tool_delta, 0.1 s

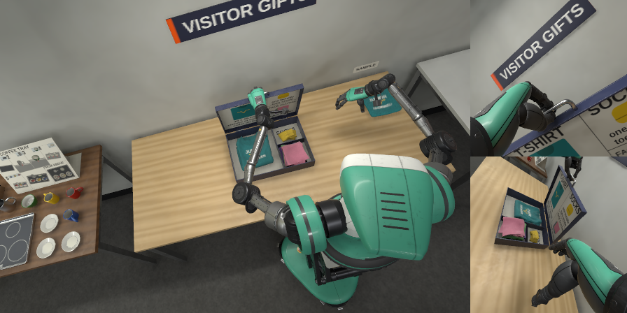R 392 1146 830, 0 100 0, -95 1 32, 96, tips 15 -12 123, 21 106 124, 4 106 126, -12 107 121, -28 104 103. L -52 1049 902, -14 69 71, 15 73 -67, 0, tips 15 -38 124, 23 -49 124, 6 -48 122, -10 -43 56, -22 -41 51. Base. Camera 2270, -14 87 47, 99 16 0

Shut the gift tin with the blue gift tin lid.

R502499499500500500500t500500501i500500500m500500500r500500500l500502499 L500516484500501501500t501482493i498506497m499502499r500500500l500500500 B500500500
